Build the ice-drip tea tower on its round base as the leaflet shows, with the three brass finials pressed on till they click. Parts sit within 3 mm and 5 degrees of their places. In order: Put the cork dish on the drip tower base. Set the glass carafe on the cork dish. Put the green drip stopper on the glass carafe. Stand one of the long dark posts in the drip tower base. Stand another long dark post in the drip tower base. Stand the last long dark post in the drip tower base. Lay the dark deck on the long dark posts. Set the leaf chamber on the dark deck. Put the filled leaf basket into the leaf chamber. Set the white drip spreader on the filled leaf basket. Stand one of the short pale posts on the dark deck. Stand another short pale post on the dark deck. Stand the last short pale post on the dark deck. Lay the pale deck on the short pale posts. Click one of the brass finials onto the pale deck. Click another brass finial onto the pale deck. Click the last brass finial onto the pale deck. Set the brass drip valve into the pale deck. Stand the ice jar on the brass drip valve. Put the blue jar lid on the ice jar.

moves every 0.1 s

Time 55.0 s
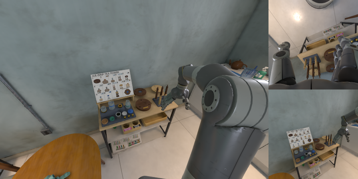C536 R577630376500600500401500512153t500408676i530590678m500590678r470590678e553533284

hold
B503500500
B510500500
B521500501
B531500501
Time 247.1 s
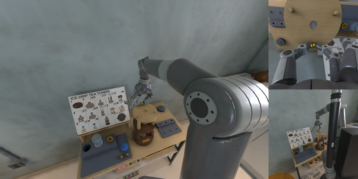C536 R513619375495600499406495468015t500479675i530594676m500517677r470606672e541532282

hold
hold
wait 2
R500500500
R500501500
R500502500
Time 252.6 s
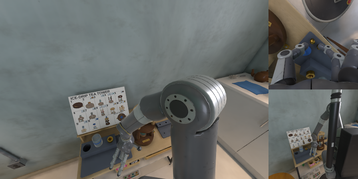C536 R487685320498600495449495414032t500471676i530624658m500527678r470625657e531535287

R500508499t500501500m500497499
R501516499t500504499i500498502m500493498r500498502
R501517500t500501500i500500499m500498500r500500499
R500513500t500503499i500499501m500495499r500498501
R500508499t500499501i500503497m500503501r500502498
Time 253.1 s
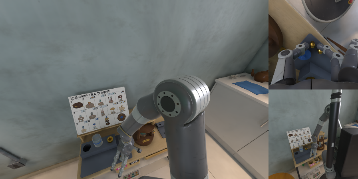C536 R487693320498600495449494414025t500473675i530621660m500522677r470620661e528538293

R500505500r500503497
Ri500503497r500503497
Ri500503497r500505496
Rr500503497
Ri500504496
Rt500505500i500503497m500496500r500504496
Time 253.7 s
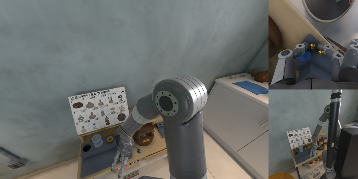C536 R487693320498600495449495414030t500472676i530622659m500525678r470619662e527538294

hold
Rt500506500m500496500
Rt500506500m500496500
Rt500506500m500496500
Rt500501500m500499500
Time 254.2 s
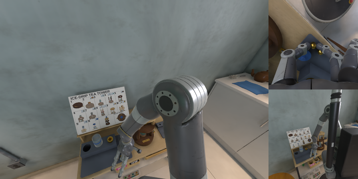C536 R487693320498600495449495414019t500479677i530621660m500520678r470620661e527538294

Rt500504498i500502498m500493498r500504496
Rt500509496i500499501m500486495r500500499
R500499500t500513495i500495504m500481492r500496503
R500491500i500493506r500494504
R500480500501502500500t500513495i500492506m500481492r500495503
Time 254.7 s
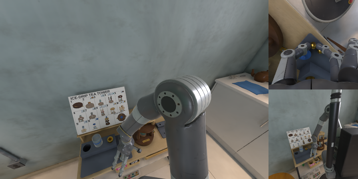C536 R487691320498600495449495414016t500480676i530615665m500519678r470610669e528537293

R501467500501505500500i500493505r500498502
R500457500500506500500r500501499
R500451500499507500500
R500449500499508500500i500501499r500499500
R500448500499508500500r500495503
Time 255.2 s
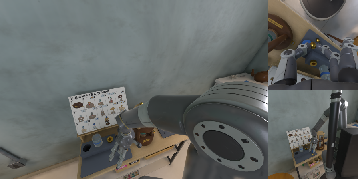C536 R487665320497600497438495422016t500480676i530605672m500519678r470607670e535529270

R500447500499508500500r500494504
R500447500499508500500r500494503
R500447501499508500500
R501448502499508499500
R504448504499509499500r500497501
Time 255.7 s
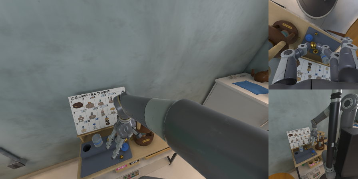C536 R488636320496600497427495432016t500480676i530603673m500519678r470600674e538527247

R510451508499509500500r500496502
R517454513500508499500r500495502
R525461520499508499500
R533469526499508500500
R538479530499508500500
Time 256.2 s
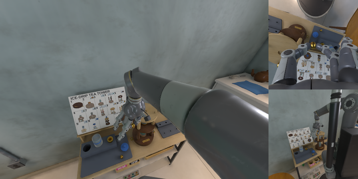C536 R501614330495600498417494445016t500480676i530603673m500519678r470595676e539528240

R541485531500508499500
R541488531500508499500
R541489531500509499500
R541490532500509499500
R540492531500508499500
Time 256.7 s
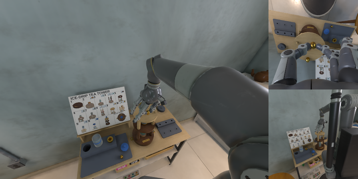C536 R523608348495600498409494459016t500480676i530603673m500519678r470595676e540527251

R537498528500507499500
R532505524501506500500
R519511514501505500500
R507513505
R501510500501501499500
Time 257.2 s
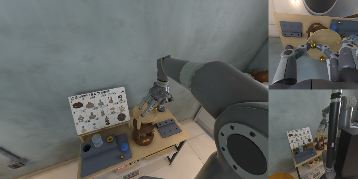C536 R535612356495600498406494467016t500480676i530603673m500519678r470595676e542527260

hold
R499501500
R499501500500500500500
hold
hold
hold
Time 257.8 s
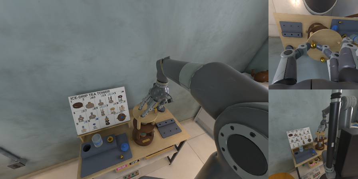C536 R535613356495600499406495467016t500480676i530603673m500519678r470595676e542527260

hold
hold
R501503499t500518493m500473488r500501500
R502507499t500520492m500470486
R502507500t500520491m500469485
R501506500r500499500
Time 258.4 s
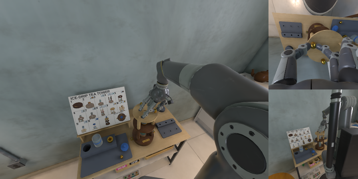C536 R535616356495600499406495467015t500481675i530603673m500518677r470596676e542527260

R500506500
R500507500
R500508500
R500507500
R500507500
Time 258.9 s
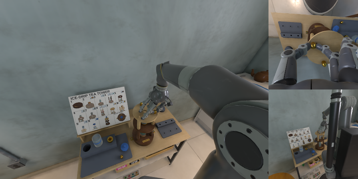C536 R535619356495600499406495467015t500481675i530603673m500519677r470594676e542528261

R500509500
R500509500
hold
R500505500
R500502500
R500499500
